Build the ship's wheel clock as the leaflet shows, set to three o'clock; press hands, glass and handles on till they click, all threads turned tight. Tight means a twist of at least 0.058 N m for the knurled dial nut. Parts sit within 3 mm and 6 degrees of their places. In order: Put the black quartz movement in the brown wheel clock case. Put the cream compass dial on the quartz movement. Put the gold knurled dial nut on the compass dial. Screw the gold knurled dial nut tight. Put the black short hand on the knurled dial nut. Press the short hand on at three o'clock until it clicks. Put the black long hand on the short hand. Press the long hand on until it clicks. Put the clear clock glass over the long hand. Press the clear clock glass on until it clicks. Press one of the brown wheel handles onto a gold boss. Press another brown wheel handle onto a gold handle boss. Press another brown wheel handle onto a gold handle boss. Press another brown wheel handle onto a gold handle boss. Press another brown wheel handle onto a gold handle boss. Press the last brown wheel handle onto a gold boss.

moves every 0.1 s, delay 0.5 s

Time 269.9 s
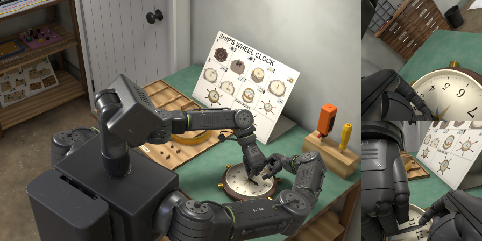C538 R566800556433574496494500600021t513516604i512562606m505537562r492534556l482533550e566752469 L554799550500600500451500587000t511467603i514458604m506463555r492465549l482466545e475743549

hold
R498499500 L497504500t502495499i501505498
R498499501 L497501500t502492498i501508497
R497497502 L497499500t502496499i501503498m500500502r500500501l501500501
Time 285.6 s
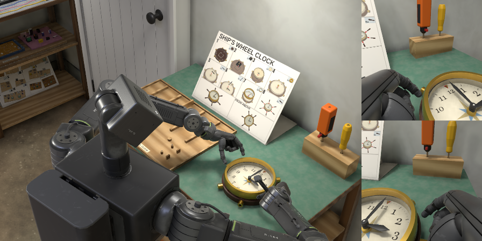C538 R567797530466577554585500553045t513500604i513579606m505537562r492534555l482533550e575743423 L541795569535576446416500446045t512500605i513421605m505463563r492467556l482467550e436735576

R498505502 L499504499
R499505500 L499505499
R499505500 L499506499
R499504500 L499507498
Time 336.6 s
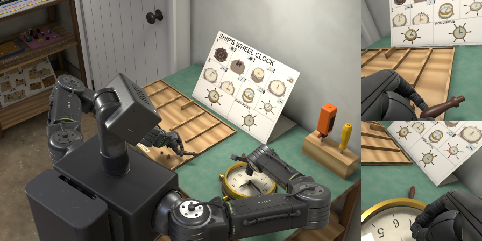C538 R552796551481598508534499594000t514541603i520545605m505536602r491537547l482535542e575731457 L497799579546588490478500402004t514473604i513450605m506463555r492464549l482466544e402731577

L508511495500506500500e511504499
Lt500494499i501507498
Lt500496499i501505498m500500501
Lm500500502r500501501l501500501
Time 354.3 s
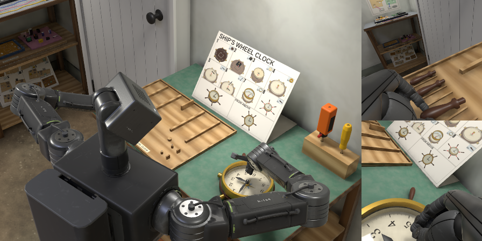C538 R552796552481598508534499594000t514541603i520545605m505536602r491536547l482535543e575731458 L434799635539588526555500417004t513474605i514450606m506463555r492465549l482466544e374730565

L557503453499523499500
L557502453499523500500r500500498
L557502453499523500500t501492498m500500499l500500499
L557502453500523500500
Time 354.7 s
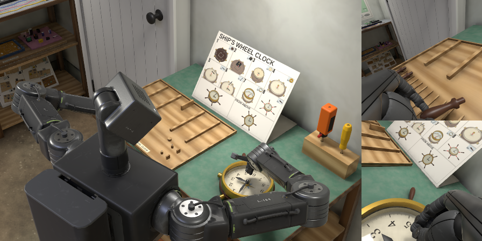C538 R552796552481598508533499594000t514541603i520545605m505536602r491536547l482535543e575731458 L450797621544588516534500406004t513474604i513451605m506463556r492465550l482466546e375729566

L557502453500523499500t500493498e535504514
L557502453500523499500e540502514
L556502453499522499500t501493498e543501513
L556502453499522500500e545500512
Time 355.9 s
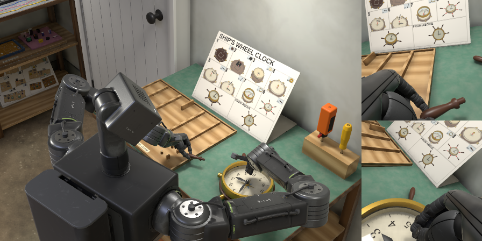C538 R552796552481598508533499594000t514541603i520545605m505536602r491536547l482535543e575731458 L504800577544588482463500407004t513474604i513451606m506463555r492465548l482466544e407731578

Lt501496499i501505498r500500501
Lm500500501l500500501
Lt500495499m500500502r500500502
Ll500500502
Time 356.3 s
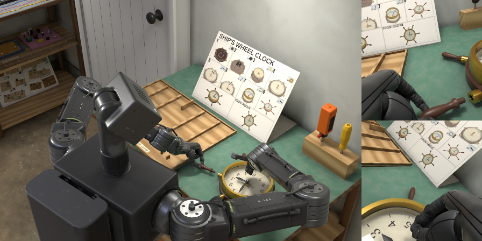C538 R552796552481598508533499594000t514541603i520545605m505536602r491536547l482535543e575731458 L512806571540588475447500415004t513474604i513451606m506463555r492465548l482466544e416733578

hold
hold
L500501501
hold
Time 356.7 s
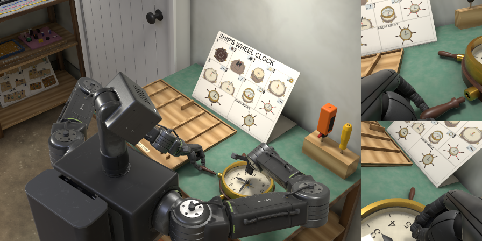C538 R552796552481598508533499594000t514541603i520545605m505536602r491536547l482535543e575731458 L513807570540588474446500416005t514474604i513451605m506463555r492465549l482466544e417734578

hold
hold
L502501499499499498500
L503501498498499496500
L504501498
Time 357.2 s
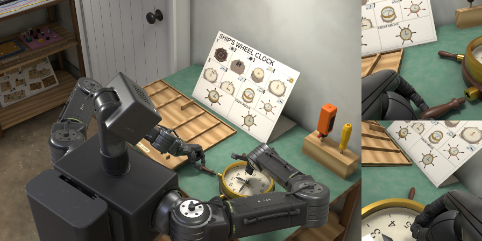C538 R552796552481598508533499594000t514541603i520545605m505536602r491536547l482535543e575731458 L513807570540588474446500416005t513474604i513451605m506463557r492465550l482466546e417734578

L504501498
L503500498499499499500
L503500498
hold
L503499499500500500500
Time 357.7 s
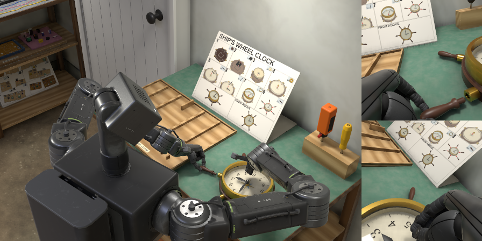C538 R552796552481598508533499594000t514541603i520545605m505536602r491536547l482535543e575731458 L513807570541587474446500416005t513474604i513451605m506463557r492465550l482466546e417735578

L503500499
hold
L502501499
L501501499
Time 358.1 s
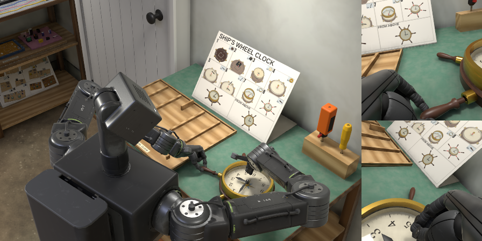C538 R552796552481598508533499594000t514541603i520545605m505536602r491536547l482535543e575731458 L514807569543586473447500415005t513474604i513451605m506463557r492465550l482466546e417737578

L501501498
L501500498
Lt502495499
hold
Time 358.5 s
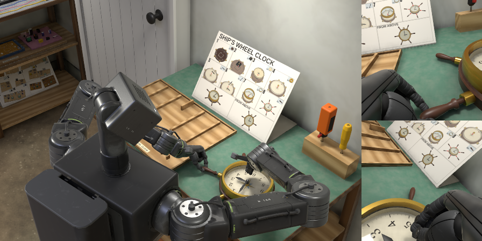C538 R552796552481598508533499594000t514541603i520545605m505536602r491536547l482535543e575731458 L515807569543586473447500415005t513474604i513451605m506463557r492465550l482466546e418737578

hold
L502500498501500502500t502488497i501510497
L503499496502500504500t503480493i503518492l501500499
L505499495t505472487i506527486m500500499r500500498
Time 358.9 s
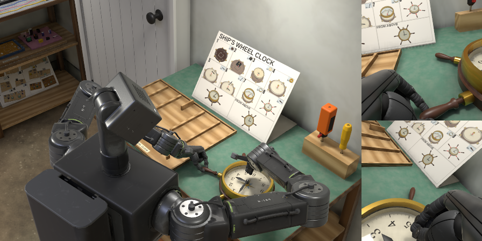C538 R552796552481598508533499594000t514541603i520545605m505536602r491536547l482535543e575731458 L515807569543586473447500415005t513474604i513451605m506463557r492465550l482466546e418737578

L507499494i506528485m500500498l500500498
L508500493501500501500t504473487
L508500493i506528485m500500498r500499498l500500498
L508500493l500499499
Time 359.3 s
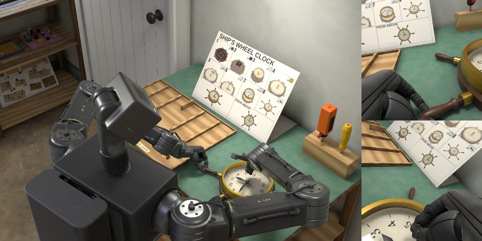C538 R552796552481598508533499594000t514541603i520545605m505536602r491536547l482535543e575731458 L515807569543586473447500415004t513474604i513451605m506463557r492465550l482466546e419737578

L508500493
L508500492m500499499
L506501493
hold
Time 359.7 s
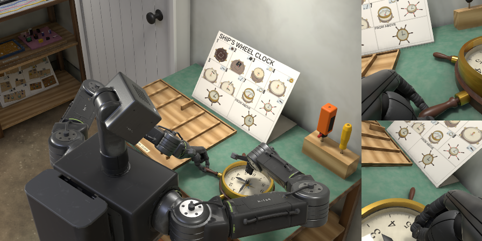C538 R552796552481598508533499594000t514541603i520545605m505536602r491536547l482535543e575731458 L516807568540588475448500415002t513472604i513451605m506463555r492465549l482466544e421736578

L505500494
L505500494
hold
hold
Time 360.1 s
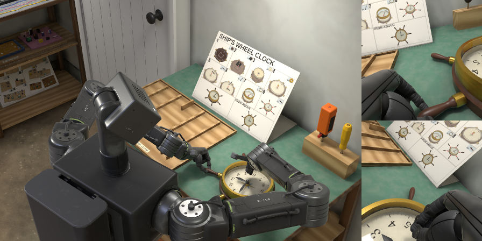C538 R552796552481598508534499594000t514541603i520545605m505536602r491536547l482535543e575731458 L518807567540588476448500415002t512471604i513451605m506463554r492464547l482465543e423737578

hold
R498508499
hold
Lt507474487
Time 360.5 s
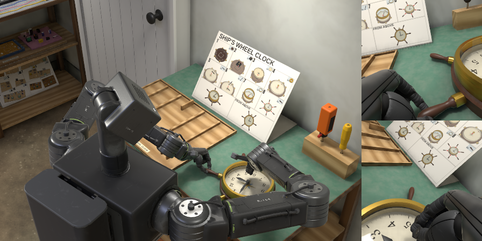C538 R553796552481598508534499594000t514541603i520545605m505536602r491536547l482535543e575731458 L518807566540588476448500415002t512471604i513451605m506462553r492464547l482465543e423737578

L503500498t505482493i504519492e504497500
R498505499 L500500502t501496499i501505499
R499503499 L499500507500502500500t499500500i500501500
L502500511501503502500t500499500i500501500
L508500515503506505500i500501500
R500503499 L516499520506510509500
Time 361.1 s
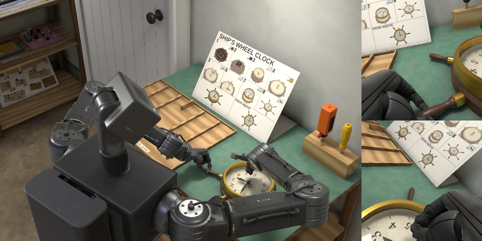C538 R552796552481598508534499594000t514542603i520545605m505535601r491536547l482535543e575731458 L518807566540588476448500415002t512471604i513451605m506462553r492464547l482465543e424737578

R501503500 L523499524509513511500t500495499
R501503500 L529498526510515512500t500494499
R501503500 L532498525511515512500t502493498
R501503500 L535497524512516512500t503492498e548483487
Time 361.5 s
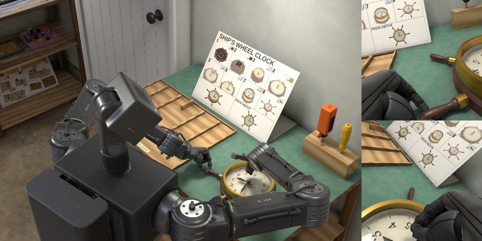C538 R553796552481598508534499594000t514542603i520545605m505535601r491536547l482535543e575731458 L519807567539589475446500416006t512475605i513450606m506462553r492464547l482465543e423736578

L536497521513516511500t504491498e547491485
R500503500 L538497517514516511500t505491498e545498482
R500503500t500511495r500501499 L539497514514516510500t506491498e542506481
R500503500t499501499i500497499m500504503r500501498l499500499 L540498511514516509500i500500499e542513479
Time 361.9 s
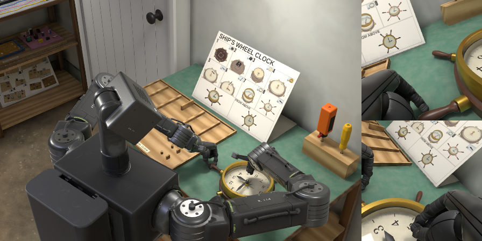C538 R553796553481598507534499594000t514542603i520546605m505535601r491536547l482535543e575731458 L525808575525594478435499424007t509476605i513451606m506462553r492464547l482465543e432729577

R501503500t498499500i500499500m500505503r499500500l500499500 L541498508514516508500t507491497i500501499e539520478
Ri500499500r500499502l500499502 L542498505515516508500e539521474
R500503500t499507497i499495498m500502501 L539499502514515507500t506495499i501505498m499501509r500502508l501502507e538524473
R499503500t500513494i498492497m500498499 L534499499512513506500t505490498i502512496m499501508r500502507l501502506e531524474
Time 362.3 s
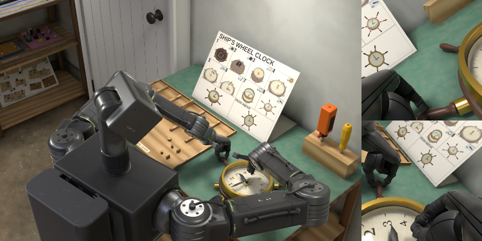C538 R554796553481598507534500594000t514542603i520546605m505535601r491536547l482535543e575730458 L535807582510599488423500436005t509474604i513450606m506462553r492464547l482465543e446725573

R499503500r500500499l501500500 L526499498510510504500t503491498i501509497m500500502r500500502l500500501
Rl500501499 Lt501497499i500501500r500500498l500500498
L507498498t501499499i499496501m501499494r500498496l499498496
Rt501512495 Lt502499500i499495501r500498497l500499497
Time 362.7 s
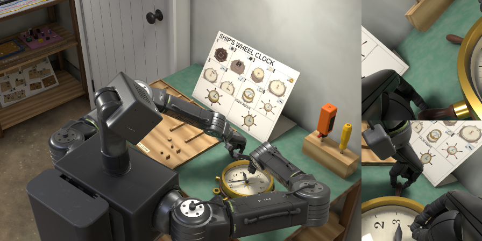C538 R555796553481598507534499594000t514540603i520546605m504536602r491536548l482534544e575731458 L547807585499600502413500450005t509473603i513450605m506462553r492464548l482465543e458729567

Lt502499500i499495501m500500497
Rr500501499 Lt502499499i499496500
L500499499t504501500i500493500m500500501r500501500l500501501
Lt506502500i500495500m500500502r500500501l500502502
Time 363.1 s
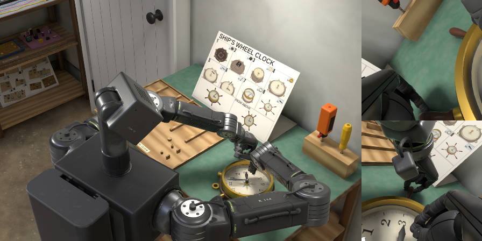C538 R555796553481598507534500594000t514542603i520545605m504535601r492536548l482535544e575731458 L555807586495599512408500460006t507476604i514452605m506463557r492465551l482466546e466735560

Lt508502500m499501506r500503503l500501502
L499498499t508501500m499501506r500501503l501502503
L499495499t507499500m499501505l501500504
L498490500t506498500r500500502
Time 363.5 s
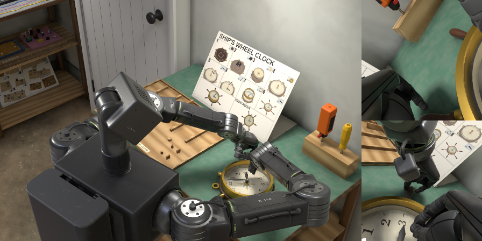C538 R555796553481598507534500594000t514542603i520545605m504535601r492536547l481535543e575731458 L555807586495599513408500460012t506479604i513447606m506462554r492463549l482465544e467735560

L495481502500497500500t505497500m500500502
L489472505500492500500t500497500i500504499r500501503l500500501
L480465510500486499500t498493499i501508498m500499500r500501501
L470465516499481498500t497492499i501510498m500500498r499500499l500500498
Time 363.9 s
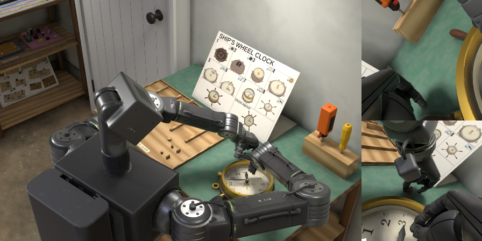C538 R555796553481598507534500594000t514542603i520545605m504535601r492537547l481535543e575731458 L555806586495599513408500460018t512484604i513442606m505464560r492465552l482467547e467735560

L458473521498478496500t497499500i499497500m500500501r499500501l500500501e466472523
L449484526497477493500t498501501i499494501l500500501e457476525
L442493528497477491500r500500502
L438499530497477490500
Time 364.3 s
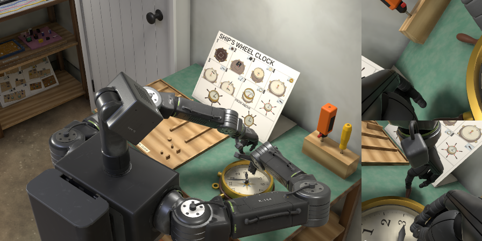C538 R555796553480598507533499594000t514542603i520545605m504535601r492537547l481535543e575731458 L554801586495599513410501456015t516481604i513444605m505464562r492466554l482467549e466732561

L437501530496477490500
L436502530496477490500
L436502530496477490500e446503515
L436502530497477490500e445502511
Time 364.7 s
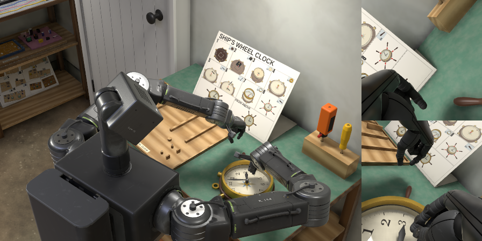C538 R555796553480598507533499594000t514542603i520545605m504535601r492537547l481535543e575730458 L542793592497599510422504437012t513478604i513444605m505464562r491466555l482467550e456723568

L437502530497477490500e447505508
L437502530497477490500e448507505
L437502530496477490500e448508502
L437503529497477490500e449508499
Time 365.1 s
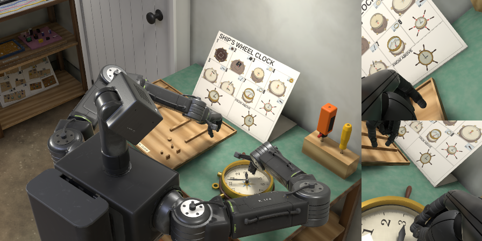C538 R555796553481598507534500594000t514542603i520545605m504535601r492537547l481535543e575731458 L523792601507600507441509420012t512478605i513443605m505464563r491466556l482467550e439721576

L437503529497478490500e450506496
L438502529497478490500
L438502529497478490500
L438502529497477489500
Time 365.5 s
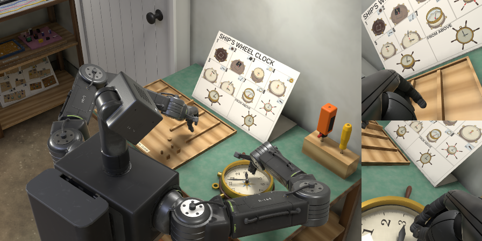C538 R555796553481598507534500594000t514542603i520544605m504535601r492537547l481535543e575730458 L504793611516598507464512408012t512478605i513443605m505464563r492466556l482467550e421722579

L439502529497477489500
L438502528497477489500e463504488
L438502528497477490500
L439502528497477490500
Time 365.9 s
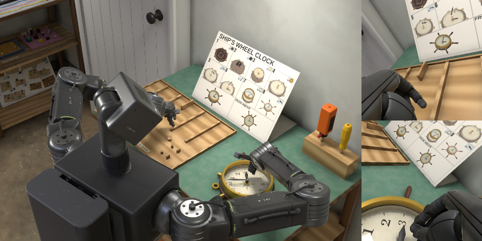C538 R555796553481598507534500594000t514542603i520545605m504535601r492537547l481535543e575731458 L485794620526596508488512401012t512478605i513443605m505464563r491466556l482467550e405724578

L439503528497477491500
L440504528498478491500
L442506527498478493500
L444509526499478495500
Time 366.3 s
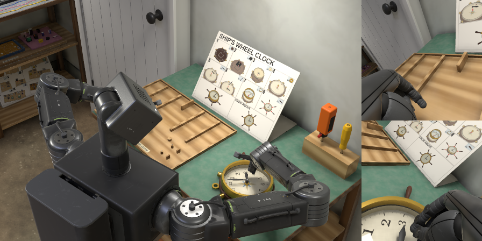C538 R555796553481598507534500594000t514542603i520545605m504535601r492537547l481535543e575731458 L466794629535593512514508401012t512478605i513443605m505464563r491466556l482467550e391727574

L447511524500478497500e494501497
L453513521500479499500
L462511517500483500500
L474508512500488500500
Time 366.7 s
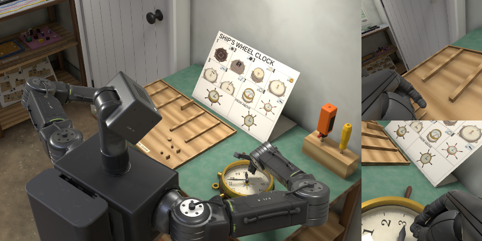C538 R555796553481598507534500594000t514542603i520545605m504535601r492537547l481535543e575730458 L447795638540590519538502407012t512478605i513443605m505464563r491466556l482467550e381728570

L485504506
hold
hold
hold
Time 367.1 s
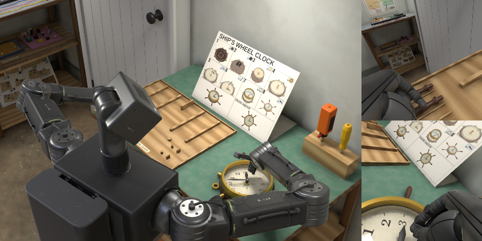C538 R555796553481598507534500594000t514542603i520545605m504535601r492537547l481535543e575731458 L431799646539588527558499419012t512478605i513443605m505464563r491466556l482467550e378728568

hold
hold
hold
hold
